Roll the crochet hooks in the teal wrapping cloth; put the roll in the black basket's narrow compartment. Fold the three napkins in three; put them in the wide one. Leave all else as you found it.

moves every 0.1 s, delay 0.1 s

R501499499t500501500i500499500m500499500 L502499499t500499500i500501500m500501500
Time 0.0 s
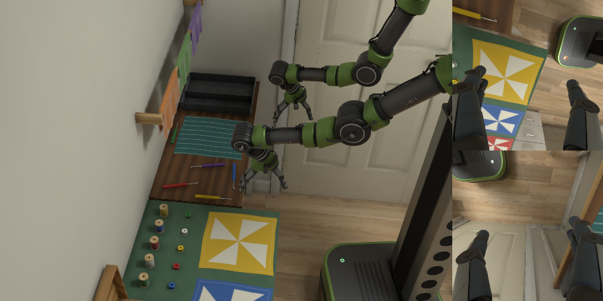C543 R571851682500600500400500496126t500425646i512574647m488574647e629768649 L532833568500600500600500504126t500575645i512426647m488426647e593745545

R501498496500500501500t500509500i500491500m500491500 L502500496500500502500t500491500i500509500m500509500
R500497492500500503500t500512500i500488500m500488500 L504501491500500504500t500488500i500512500m500512500
R499495485500500507500t500511499i500489499m500489499 L506502482500500507500t500489500i500511500m500511500
R499494478500500511500t500510499i500490499m500490499 L509503473500500511500t500489500i500511500m500511500
R498491471500500514500t500511500i500489500m500489500 L512504465499501514500t500489500i500511500m500511500
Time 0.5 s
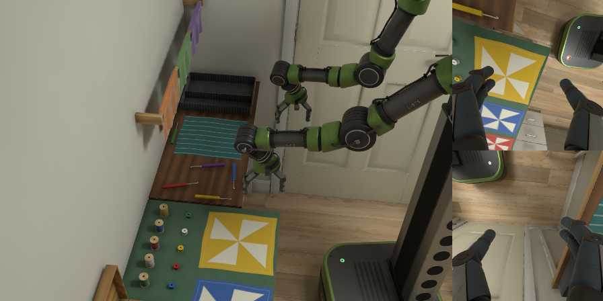C543 R570850678494600500400494496102t500439645i512559647m488559647e633769646 L533834563493600500600507504103t500561646i512440647m488440647e600752542

R497490465499500516500t500512500i500488500m500488500 L514504460499503515500t500489500i500511500m500511500
R497489461499500517500t500512500i500488500m500488500 L515504459498506514500t500489500i500511500m500511500
R496489461499500517500t500512500i500488500m500488500 L516503459497508513500t500489500i500511500m500511500
R497488461499500516500t500501500i500499500m500499500 L516503461497510511500t500489500i500511500m500511500
R497487461499500515500t500510500i500492500m500492500 L516502462496512509500t500497500i500503500m500503500
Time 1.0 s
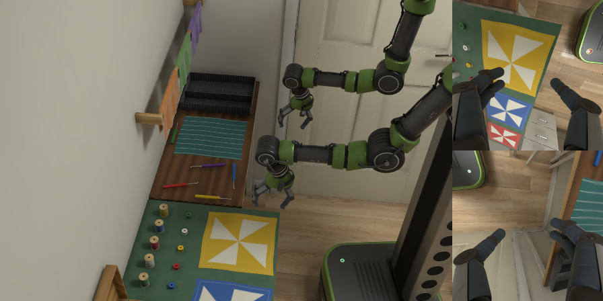C543 R568846663472596500404472497070t500456646i512543647m488543647e648771640 L538836547475597499597525495069t500544646i512458647m488458647e620764534

R498486461499500514500t500504500i500496500m500496500 L517500464495515506500t500485498i500511499m500511499
R499486461499500513500t500505500i500495500m500495500 L518499466494517503500t500497499i500503499m500503499
R499485462499500511500t500509498i500492499m500492499 L519498467493519502500t500484497i500513498m500513498
R500484462499500510500t500520496i500485498m500485498 L519498467493520501500t500504500i500498500m500498500
R500483462499500509500t500499500i500501500m500501500 L519498468493521500500t500505501
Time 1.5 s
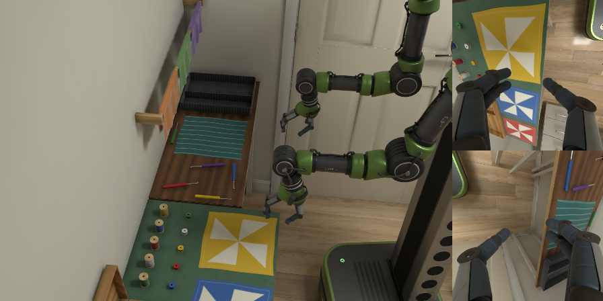C543 R566840648456590499410456497046t500469644i512533646m488533646e660771638 L545836533469595499591530470046t500531644i512468646m488468646e632768530

R501483463499499508500i500505501m500505501 L518498468493521500500
R501482463499499507500 L518498469492521499500
R502482463499500506500 L518498468492521500500
R502482463499500506500 L519497469492521500500
R502482463499500506500 L519496470493521500500
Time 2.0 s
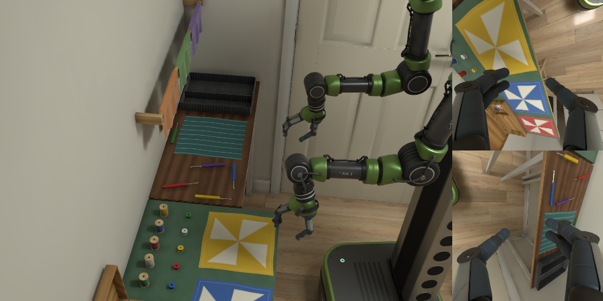C543 R566833632447585499415447497058t500462645i512537647m488537647e666770640 L552835520469595500577525442059t500539646i512462646m488462646e642770529

R502482463499499506500 L518495473493521499500
R502482462499499505500 L518495475493521499500
R502482462499500505500 L517493479493521498500
R502482463499500505500 L517492482493521498500
R502482463499500506500 L516490485494521497500
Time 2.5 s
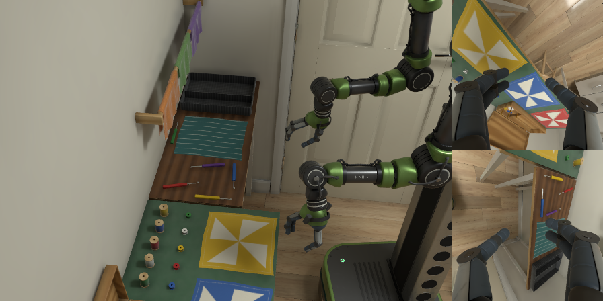C543 R566826617441581499419441497058t500461645i512537647m488537647e667770644 L559833510471596500556517419059t500539646i512462646m488462646e651771528

R502482463499500506500 L516488488494521497500
R502482463499499506500 L515486492494521496500
R501482463499499506500 L515485495494521496500
R501482463499499506500 L514484497494521495500
R501482463499500505500 L515485497495521495500
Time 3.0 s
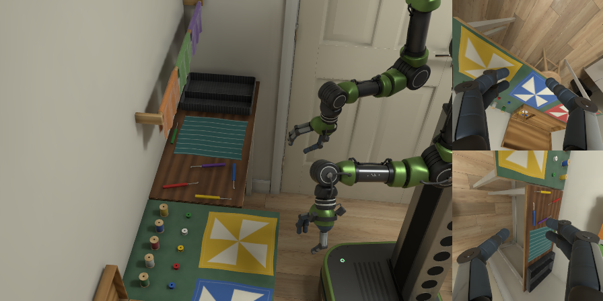C543 R566818602434575498425434497058t500461645i512537647m488537647e664770646 L565827506476597500530508405059t500539646i512462646m488462646e659771529

R502483465500500505500 L514485498495520495500
R502484468500500505500 L513486498496518496500
R502487473 L511488498496515497500
R502490480499500503500 L508491499497511498500
R502494488 L506495500498507499500
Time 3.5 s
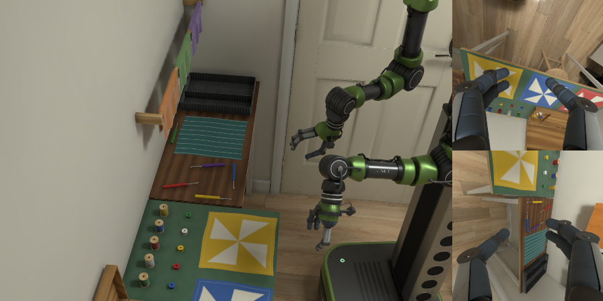C543 R566812589430571498429430497058t500461645i512537647m488537647e658771645 L569822505482598500507501400059t500539646i512462646m488462646e664771529

R502496494 L503497500
R501498498 L502498500
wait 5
R502499501 L502499501
hold
L502499501
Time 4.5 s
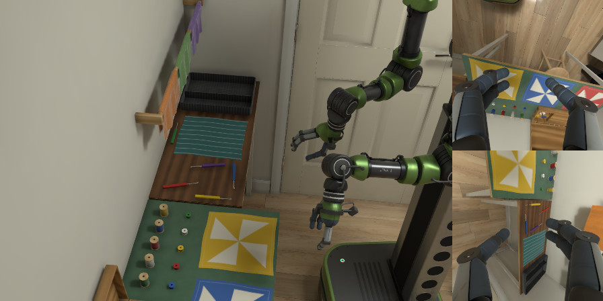C543 R566811588429571498429429498058t500461645i512537647m488537647e658771644 L570822505482598500504500400059t500539646i512462646m488462646e665771529

hold
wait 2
B504496499
B511490496
B518483494
B525477492
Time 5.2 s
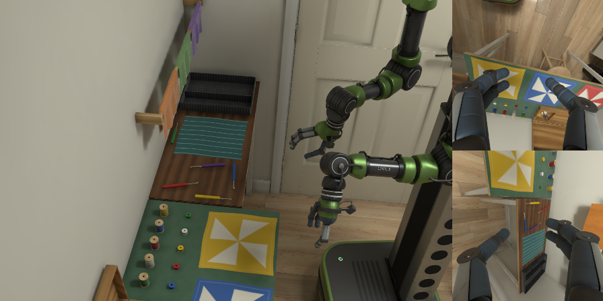C543 R563811592429570499430429498058t500461645i512537647m488537647e654771649 L566821509482598500503501400059t500539646i512462646m488462646e661771533

B531471490
B536466487
B540462486
B544459485
B547457484
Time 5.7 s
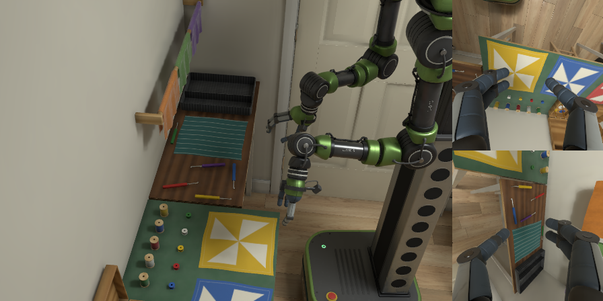C543 R541811617429571502429429502058t500461645i512537647m488537647e636771668 L541822534482598501498500400059t500539646i512462646m488462646e637771552

B548455483
B549454483
B549454484
B547455484
B545458485
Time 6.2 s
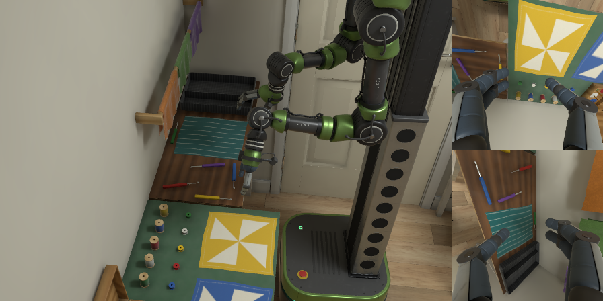C543 R516812650430571506429429507058t500461645i512537647m488537647e615771695 L510822568482598502491500400059t500539646i512462646m488462646e608771579

L503499500500500500500 B541462486
B537466487
B532470489
B526475491
R502499498 B519482493
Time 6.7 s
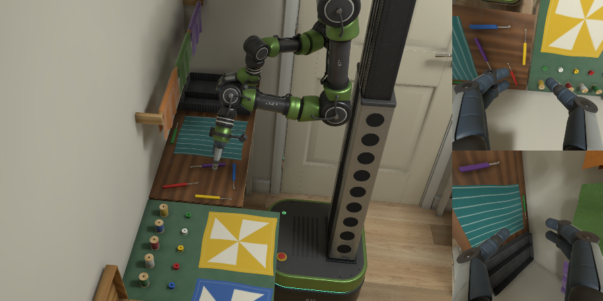C543 R500812675430571509430429510058t500461645i512537647m488537647e600771715 L490822593483598502487500401059t500539646i512462646m488462646e588771600

L502499498 B513488496
B506495498
hold
hold
hold
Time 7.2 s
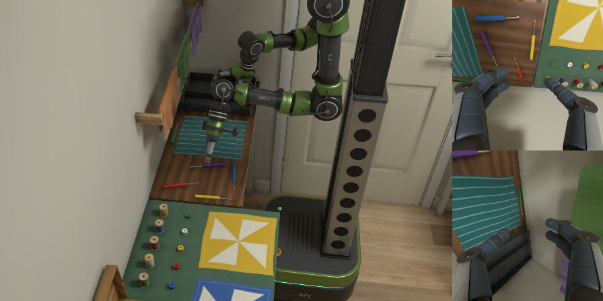C543 R498811679430571510430429510058t500461645i512537647m488537647e598771719 L487821597483598503486500401059t500539646i512462646m488462646e585771604

hold
hold
hold
hold
hold
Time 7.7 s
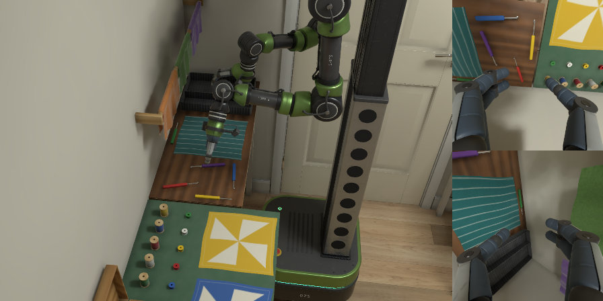C543 R497812679430571510430429510058t500461645i512537647m488537647e597771719 L486822597483598503486500401059t500539646i512462646m488462646e584771604

hold
R501500499 L501501499
R501505500e499506500 L501505500e499506500
R500513501e500514500 L500513501e499514500
R501522501e500522500 L501522501e500522500
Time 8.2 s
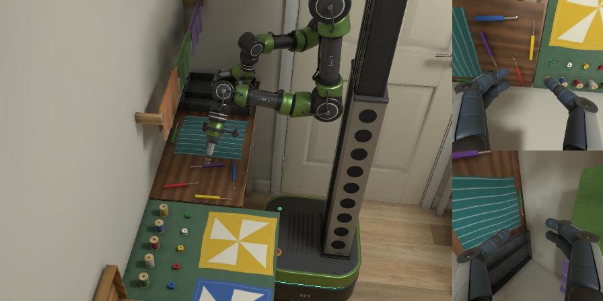C543 R497813679430571510430429510058t500461645i512537647m488537647e597772719 L487823597483598503486500401059t500539646i512462646m488462646e584772604

R501530501e500526500 L501529501e500526500
R501533500e501527500 L501532500e500527500
R501531500e500527500 L501530500e500527500
R501527500e500527500 L501527500e500527500
R501526500e500527500 L501526500e500527500
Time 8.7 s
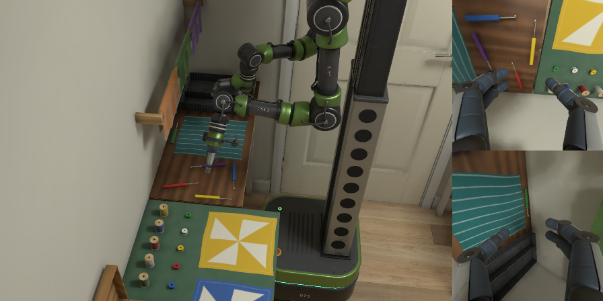C543 R497826679430571510430429510058t500461645i512537647m488537647e598783719 L486836597483598503486500401059t500539646i512462646m488462646e584783604

R501526500e500527500 L501526500e500527500
R501526500e500527500 L501526500e500527500
R501526500e500527500 L501526500e500527500
R501524500e500527500 L501524500e500527500
R501518500e499525500 L501518500e500525500
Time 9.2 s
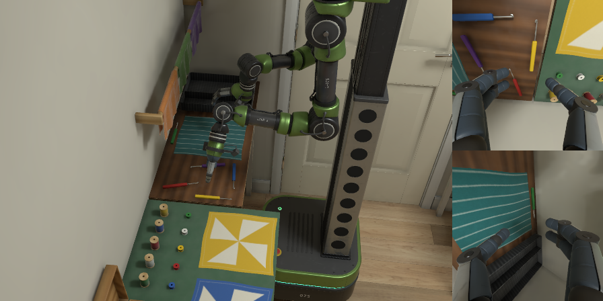C543 R497836679430571510430429510058t500461645i512537647m488537647e598794719 L486847597483598503486500401059t500539646i512462646m488462646e584794604

hold
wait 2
R502500500
hold
hold
R501500503498502500500 L501501500t500498500i500501500m500501500
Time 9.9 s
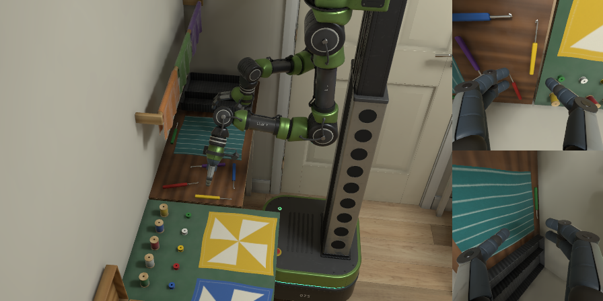C543 R497839679430571510430429510058t500461645i512537647m488537647e597798719 L486849597483598503486500401059t500539646i512462646m488462646e584798604

R501499506497504500500 L501502500500500499500t500490500i500510500m500510500
R502499511494508500500 L500504499500500498500t500488500i500512500m500512500
R502498515491511499500 L499505499500500497500t500488500i500512500m500512500
R503499519489514499500 L499507498499499497500t500496499i500502500m500502500
R503499522487516499500 L499508498499499497500t500487496i500509498m500509498
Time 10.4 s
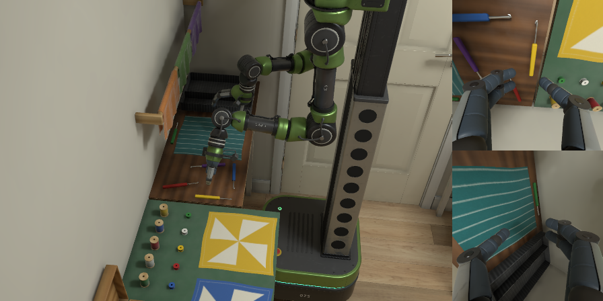C543 R497839683432572511431432525058t500461645i512537647m488537647e600798719 L486851597485599502486500401035t500526645i512474646m488474646e582798604

R503499523487517499500 L499509498499499496500t500499500i500501500m500501500
R503498524486518499500 L498509498t500490497i500509498m500509498
R503498524486518499500 L498509498500500496500t500503502i500501501m500501501
R503498524486518500500 L498509498500500496500t500494498i500505499m500505499
R503498524486518500500 L499510498499499496500t500505502i500498501m500498501
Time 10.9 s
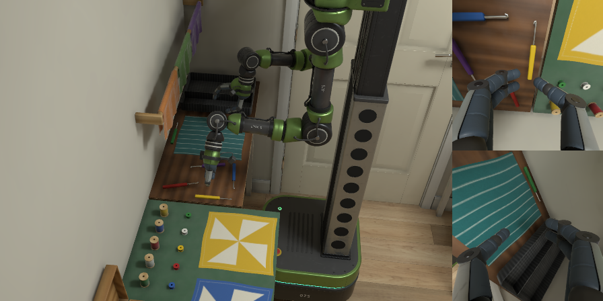C543 R498838693436576513440440553058t500461645i512537647m488537647e606797719 L485855596491600502487500401022t500519644i512480646m488480646e578799604

R503498524486518499500 L499510498499499497500i500498501m500498501
R503498524486518499500 L499510498499499497500
R502498524486518499500 L499509498
R503498524486518499500 L499509498500500497500
R503498524487518499500 L499509498
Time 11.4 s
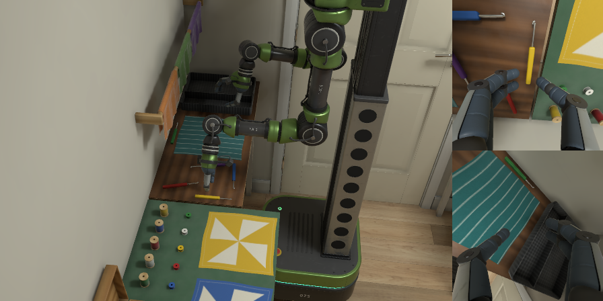C543 R499838703441579513456454578058t500461645i512537647m488537647e610796716 L484859595495600501488500401028t500523645i512478647m488478646e575799605

R503498524487518499500 L499510498500500498500
R503498524487518499500 L500510498500499498500
R503498524486518500500 L500510498499499498500
R503498524486518500500 L500510499499500498500
R503498524486518499500 L499510499500500498500
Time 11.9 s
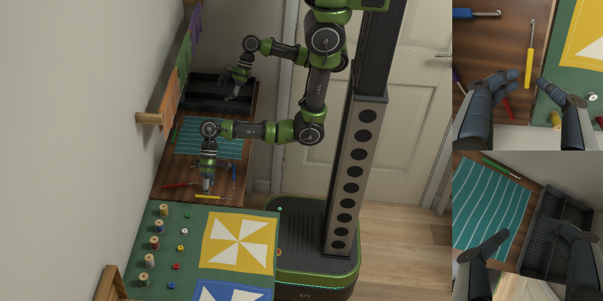C543 R500837713445583512478472593058t500461645i512537647m488537647e612796711 L484863594498600500489500401028t500523645i512478647m488478647e572799605

R503498524486518499500 L500509499
R503499524486518499500 L500509499500500499500
R502499524487518499500 L501510500
R503499522488517499500 L501509500
R502498520489515499500 L501508500
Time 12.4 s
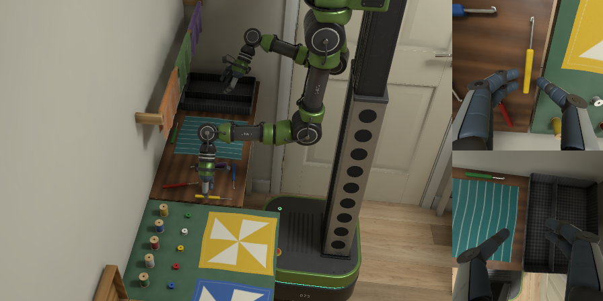C543 R501837722449586509502491600058t500461645i512537647m488537647e611796707 L484868594500600500488500401028t500523645i512478647m488478647e571799605

R502499515491511500500 L501506500
R502499511494508500500 L501504500
R502499506497505500500
L501501500
R501499501
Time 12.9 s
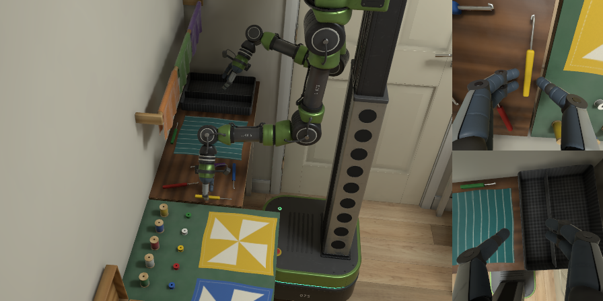C543 R502837727450587507514500599058t500461645i512537647m488537647e610796705 L484869594500600500488500401028t500523645i512478647m488478647e570799605

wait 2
L501501500
L501503500
L501505500
L501506500
L500507500
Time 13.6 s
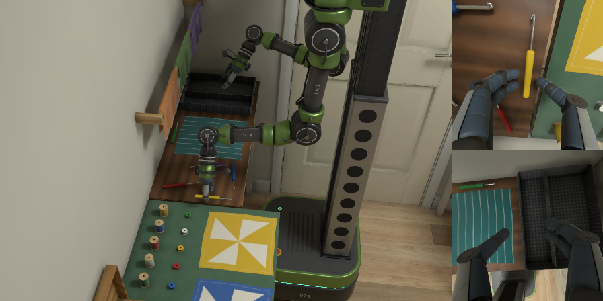C543 R501837727451587507514500599058t500461645i512537647m488537647e610796705 L484871594500600500488500401028t500523645i512478647m488478647e570799605

L500507500
L500507500
L501505500
L501503500
L501499500
